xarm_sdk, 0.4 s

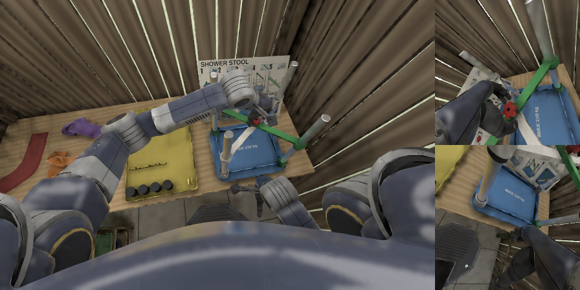R 167 -169 927, -40 2 -92, 88 -26 -39, 96, tips 15 -12 123, 21 106 124, 4 106 125, -13 107 122, -28 104 102. L 421 -185 1066, 0 0 -100, -55 83 0, 45, tips 15 -17 124, 24 -77 125, 6 -77 125, -10 -40 63, -22 -39 59. Base. Head -6 64. Camera 93 -7 1565, 44 -5 -90, -11 -99 0
right.set_servo_cartesian([166.6, -169.3, 926.6, -157.0, 5.0, 75.9])
right.set_gripper_position(850)
right.move_thumb(14.9, -12.0, 123.1)
right.move_index(21.1, 105.6, 124.2)
right.move_middle(3.9, 106.3, 125.3)
right.move_ring(-12.5, 106.7, 121.6)
right.move_little(-28.1, 104.4, 102.2)
left.set_servo_cartesian([421.4, -184.6, 1066.5, 179.9, 0.0, -146.4])
left.set_gripper_position(397)
left.move_thumb(14.9, -16.8, 124.0)
left.move_index(23.6, -76.7, 125.1)
left.move_middle(6.1, -76.6, 125.1)
left.move_ring(-10.1, -40.0, 63.1)
left.move_little(-21.6, -38.9, 59.0)
base.move(0.0, 0.0, 0.0)
head.move(-6.2, 64.0)

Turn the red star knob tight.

right.set_servo_cartesian([167.0, -169.5, 926.4, -157.0, 5.0, 75.9])
left.set_servo_cartesian([422.7, -184.6, 1065.6, 179.5, 0.2, -100.2])
left.set_gripper_position(302)
left.move_thumb(15.0, -22.9, 124.0)
left.move_index(23.6, -70.9, 125.1)
left.move_middle(6.1, -69.8, 125.1)
left.move_ring(-10.0, -40.1, 65.8)
left.move_little(-21.5, -38.8, 59.5)
head.move(-6.1, 63.8)
